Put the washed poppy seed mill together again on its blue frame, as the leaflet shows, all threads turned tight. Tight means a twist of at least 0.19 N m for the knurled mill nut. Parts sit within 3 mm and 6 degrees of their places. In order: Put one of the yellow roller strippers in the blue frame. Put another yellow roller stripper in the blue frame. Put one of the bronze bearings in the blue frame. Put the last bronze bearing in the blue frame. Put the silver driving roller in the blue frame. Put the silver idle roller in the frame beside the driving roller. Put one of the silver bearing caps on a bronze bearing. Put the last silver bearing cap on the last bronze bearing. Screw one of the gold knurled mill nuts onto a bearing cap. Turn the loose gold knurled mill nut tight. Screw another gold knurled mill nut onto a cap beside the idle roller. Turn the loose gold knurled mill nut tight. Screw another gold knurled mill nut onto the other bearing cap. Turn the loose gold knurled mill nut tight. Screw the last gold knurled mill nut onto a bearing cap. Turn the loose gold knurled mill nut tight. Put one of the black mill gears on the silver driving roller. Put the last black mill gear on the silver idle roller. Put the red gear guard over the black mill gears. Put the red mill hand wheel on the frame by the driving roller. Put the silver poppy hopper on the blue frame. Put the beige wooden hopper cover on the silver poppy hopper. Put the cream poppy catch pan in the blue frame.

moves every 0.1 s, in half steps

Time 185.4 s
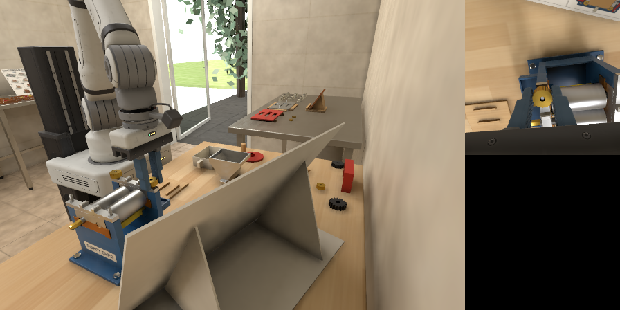C523 R453560364500600500443500418024e410447425

R498498501501628502500
R498498501501628502500
R498498501501628502500
R498498501501628502500
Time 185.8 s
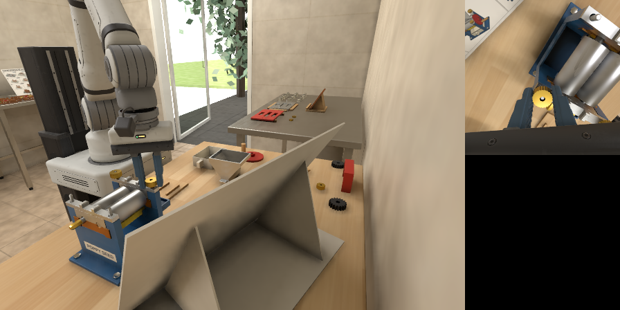C523 R453560364500600500400500493023e410447425

R498498501501628502500
R498498501501628502500
R498498501499630503500
R498498501499630503500
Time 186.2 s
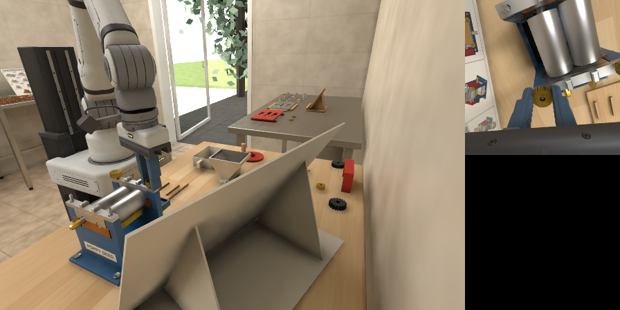C523 R453560364500600501432500574023e410447425

R498498501499628503500
R498498501501628502500
R498498501501628502500
R498498501501628502500
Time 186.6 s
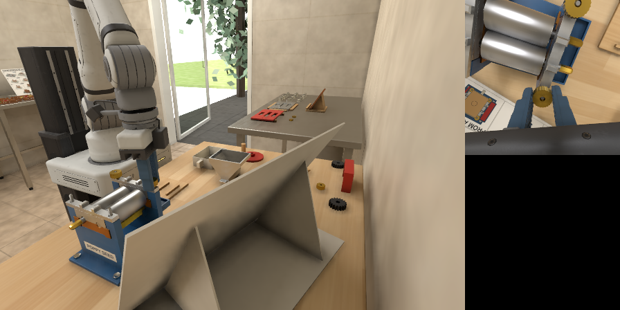C523 R453561364501600500515500599023e410447425

R498498501501628502500
R498498501501602502500
R498498501501554502500
hold
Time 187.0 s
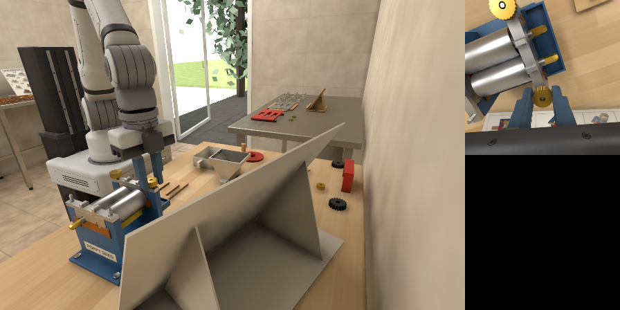C523 R453561364500600500566499575023e410447425

hold
hold
R498498501500500500510
R498498501500500500509
hold
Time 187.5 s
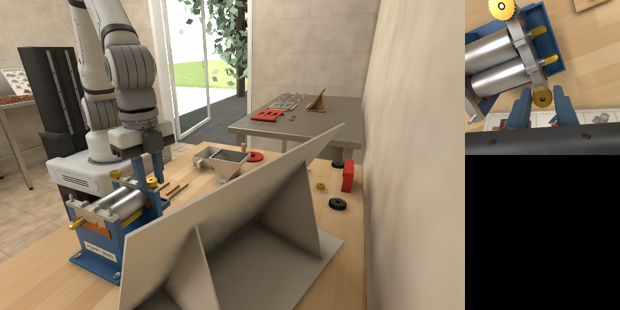C523 R453560364500600500567500575032e410447425

hold
R500500500500474500500
R500500500500426500500
R500498500502388499500
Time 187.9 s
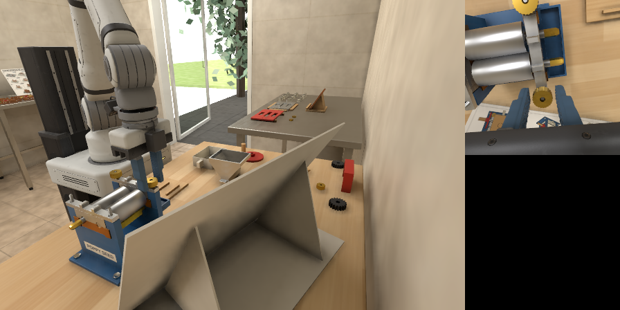C523 R453560364500600500539500592032e409447425

R500498500502374499500
R500500500501372497500
R500500500499370498500
R500500500499370498500
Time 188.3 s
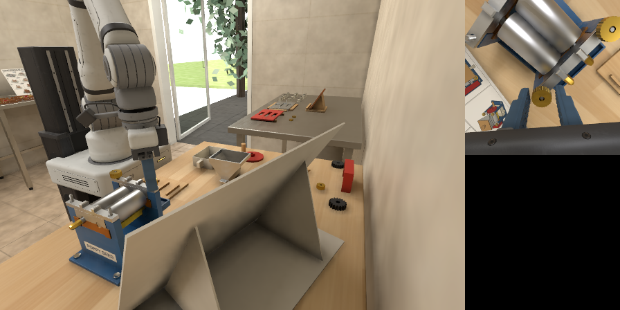C523 R453560364500600500452500588032e409447425

R500500500500372500500
R500500500502372499500
R500500500502372499500
R500500500501372497500
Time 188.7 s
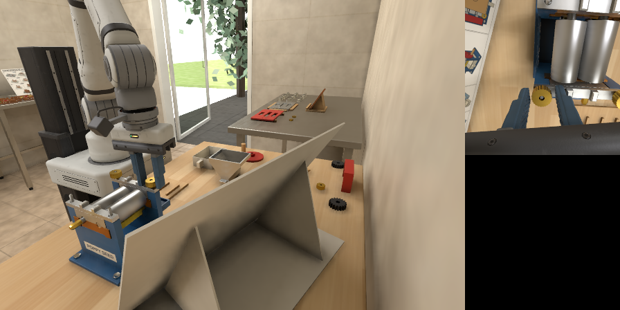C523 R453560364500600501402500518032e410447425

R500498500499372498500
R500498500499372498500
R500500500500372500500
R500500500502372499500
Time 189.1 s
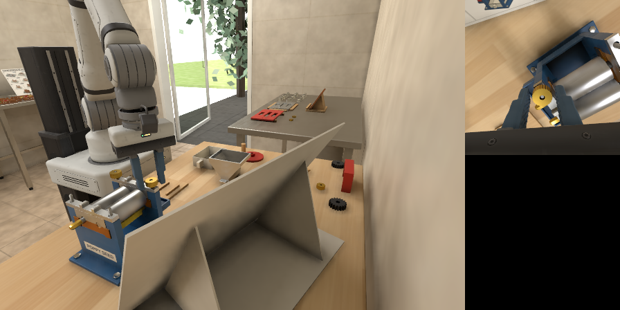C523 R453560364500600500424500434032e410447425

R500500500502372499500
R500500500501372497500
R500500500499372498500
R500500500499372498500
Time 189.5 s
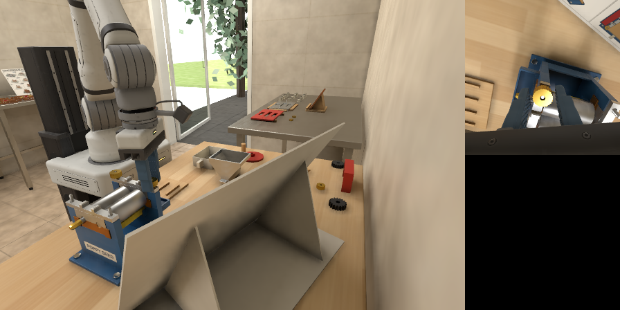C523 R453560364500600501504501400032e410447425

R500498500499372498500
R500500500501372497500
R498500501499372498500
R498500501499372498500
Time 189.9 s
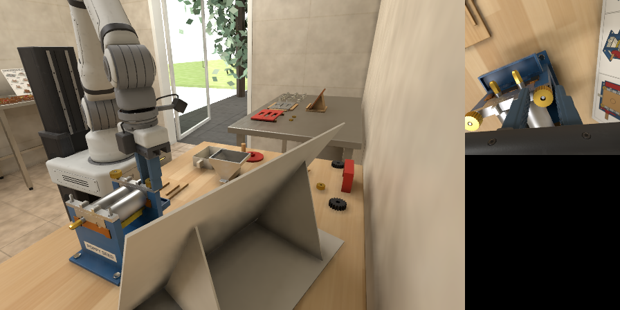C523 R453560364500600500580500441032e410447425

R500498500500372500500
R500500500500372500500
R500500500501370497500
R500500500501398497468
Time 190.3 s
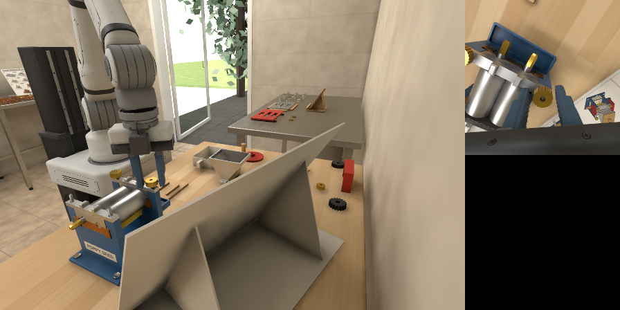C523 R453560365500600501597499525032e410447425

R500498500500446500500
R500500500
hold
hold
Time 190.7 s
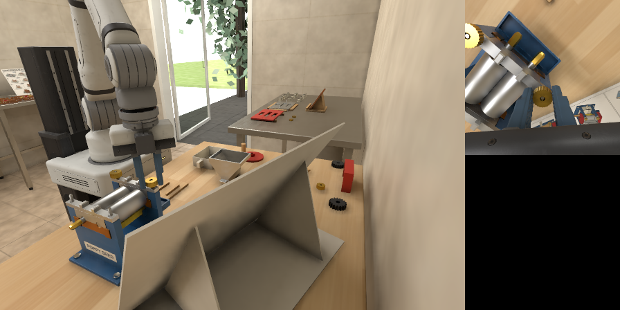C523 R453560364500600501592500538024e410447425

hold
R500500500500528500500
R500500500500574500500
R500500500500612500500
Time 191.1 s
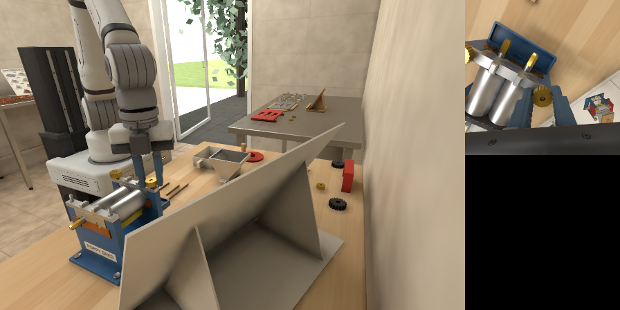C523 R453560364500600501600500507024e410447425

R500500500500626500500
R497500499501628502500
R497500499499628503500
R497500499499628503500
